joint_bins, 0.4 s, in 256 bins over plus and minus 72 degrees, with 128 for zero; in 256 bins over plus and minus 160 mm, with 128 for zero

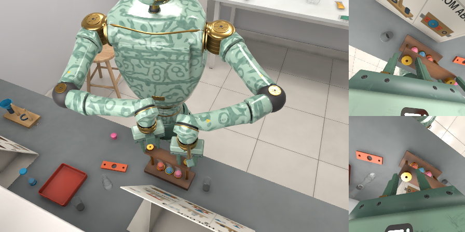R joints 86 10 -88 99 112 -112 -81, 421 21 150, 0 0 -100, -44 90 0, 46. L joints 88 41 -89 108 113 -106 101, 468 169 149, 0 1 -100, 0 -100 -1, 46. Torso joints 275. Base. Camera 989 220 1002, -65 -12 -75, -15 99 -2

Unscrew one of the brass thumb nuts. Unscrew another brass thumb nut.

137 128 118 128 128 141 212 106 118 128 141 128 128 118 42 106 128 128 128 128
